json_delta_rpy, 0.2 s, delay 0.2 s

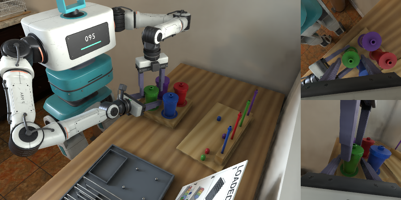R 341 152 924, 8 95 -31, 100 -9 0, 78. L 340 145 977, 0 -1 -100, 48 88 -1, 82. Base. Camera 855 -512 1578, -49 62 -62, 78 62 1

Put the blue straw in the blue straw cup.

{"right": {"position": {"x": -2.9, "y": -33.5, "z": 12.2}}, "left": {"position": {"x": 0.1, "y": 0.4, "z": 28.6}}}
